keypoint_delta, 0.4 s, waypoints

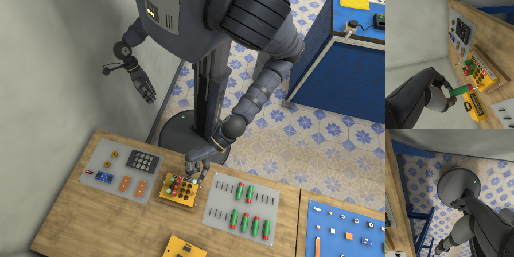R -200 776 527, 61 37 -70, -21 93 31, 96, tips 15 -12 123, 21 106 124, 4 106 125, -13 107 122, -28 104 102. L 2 697 146, -10 55 -83, 99 -2 -13, 4, tips 15 -34 124, 15 -61 125, 7 -45 63, -10 -43 56, -22 -42 51. Base. Camera 847, -1 90 44, 100 1 0

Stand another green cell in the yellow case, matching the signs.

R500500499500500501501500501 L461530521493462481502461480t501489497i502513496m500500501r500500500l501501501 B500500501
